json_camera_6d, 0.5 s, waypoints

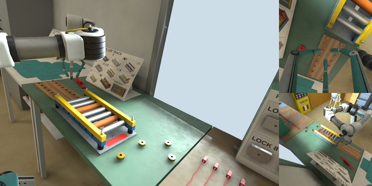R -395 -98 925, -19 91 37, -68 15 -71, 41, tips 0 -28 199, 23 13 199, -23 14 198. Base. Camera 453, 16 -91 -38
{"arm": {"position": [-0.395, -0.098, 0.925], "rotation": [0.704, 0.389, -0.594, -0.684, 0.149, -0.714], "gripper": 0.041, "thumb": [0.000, -0.028, 0.199], "index": [0.023, 0.013, 0.199], "middle": [-0.023, 0.014, 0.198]}, "base": [0.000, 0.000, 0.000]}

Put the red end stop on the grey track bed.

{"arm": {"position": [-0.442, -0.135, 1.127], "rotation": [0.609, 0.394, -0.689, -0.778, 0.128, -0.614], "gripper": 0.042, "thumb": [0.000, -0.028, 0.200], "index": [0.023, 0.014, 0.200], "middle": [-0.024, 0.014, 0.199]}, "base": [0.000, 0.000, 0.000]}
